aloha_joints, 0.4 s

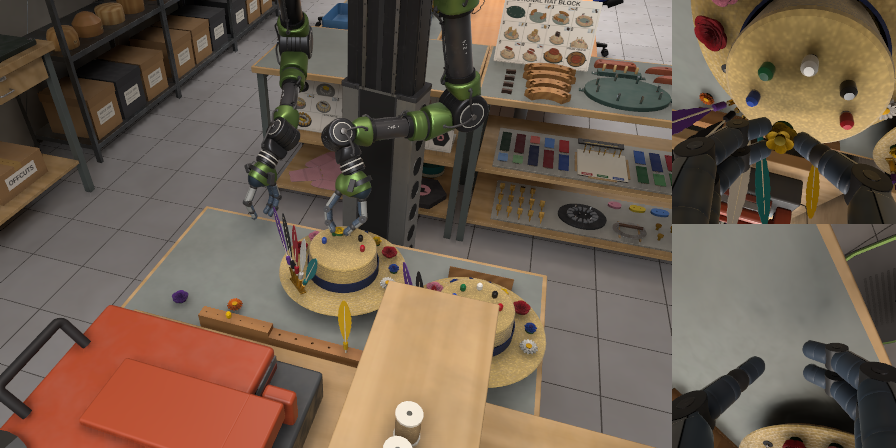R joints -25 -35 106 -54 -35 -101, 316 -175 91, 25 5 -97, -94 26 -23, 33, tips 0 -26 146, 12 25 147, -12 24 146. L joints -41 -20 114 -39 -105 -29, 366 121 186, 51 -2 -86, -24 96 -16, 18, tips 0 16 145, 12 -19 146, -12 -18 146. Torso joints 827. Base. Camera 1324 677 1086, -67 -40 -62, -51 86 -1
[-0.714, -0.356, 1.993, -0.686, -1.835, -0.505, 0.14, 0.000, 0.016, 0.145, 0.012, -0.019, 0.146, -0.012, -0.018, 0.146, -0.442, -0.612, 1.844, -0.939, -0.609, -1.770, 0.26, 0.000, -0.026, 0.146, 0.012, 0.025, 0.147, -0.012, 0.024, 0.146, 0.827, 0.000, 0.000, 0.000]

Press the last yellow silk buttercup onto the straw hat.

[-0.785, -0.141, 1.738, -0.773, -1.627, -0.947, 0.03, 0.000, 0.003, 0.139, 0.012, -0.006, 0.142, -0.012, -0.005, 0.142, -0.443, -0.612, 1.843, -0.939, -0.609, -1.770, 0.26, 0.000, -0.026, 0.145, 0.012, 0.025, 0.147, -0.012, 0.024, 0.146, 0.827, 0.000, 0.000, 0.000]
